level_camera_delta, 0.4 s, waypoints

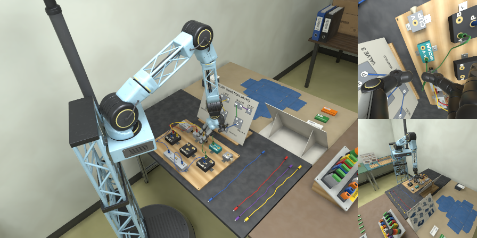R 115 1241 1251, 7 99 16, -94 11 -31, 18, tips 0 -22 158, 30 125 157, 0 19 160, -30 121 160. Camera 1393, -7 66 75, 99 11 0

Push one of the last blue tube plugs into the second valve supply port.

R519481502487540493500t500500499i500500500m500500500r500504497
